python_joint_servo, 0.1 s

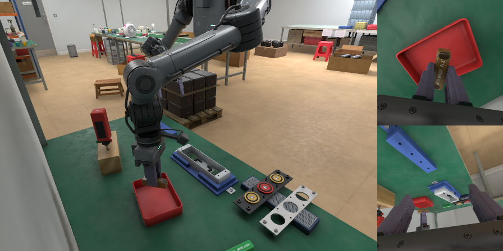R joints 24 27 -51 125 -71 -39 64, 304 54 162, 11 64 -76, -98 18 0, 94. L joints 74 48 -92 54 -73 -1 55, 552 473 92, 0 0 -100, 66 75 0, 21. Torso joints 492. Base. Camera 685 950 515, -41 -78 -47, -88 47 -2
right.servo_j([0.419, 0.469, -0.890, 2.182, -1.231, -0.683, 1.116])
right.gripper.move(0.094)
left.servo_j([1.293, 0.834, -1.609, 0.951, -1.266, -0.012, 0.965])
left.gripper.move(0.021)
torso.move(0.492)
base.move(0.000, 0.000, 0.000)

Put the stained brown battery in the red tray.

right.servo_j([0.419, 0.470, -0.890, 2.184, -1.232, -0.683, 1.117])
left.servo_j([1.270, 0.817, -1.612, 0.923, -1.242, -0.009, 0.954])
left.gripper.move(0.000)
